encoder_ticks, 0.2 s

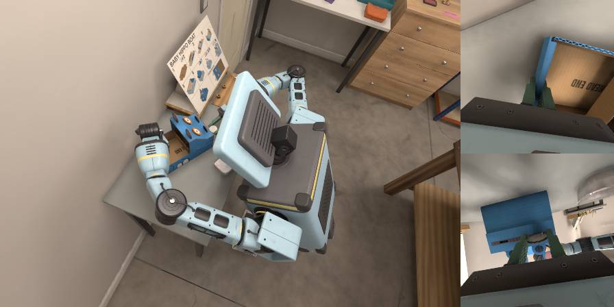R joints 125 81 -101 140 -93 16 -4, 436 -160 954, 46 81 -36, -87 50 0, 37. L joints 133 12 -99 66 -78 88 23, 612 67 906, 0 0 -100, -50 -86 0, 9. Torso joints 330. Base. Camera 227 457 1881, 8 -49 -87, -93 -36 12
3470,2969,904,3642,995,2229,2008,37,3558,2188,921,2801,1162,3052,2307,9,330,0,0,2048

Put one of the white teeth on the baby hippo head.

3429,2976,889,3635,1047,2136,1910,33,3559,2189,922,2802,1163,3051,2307,0,330,0,0,2048
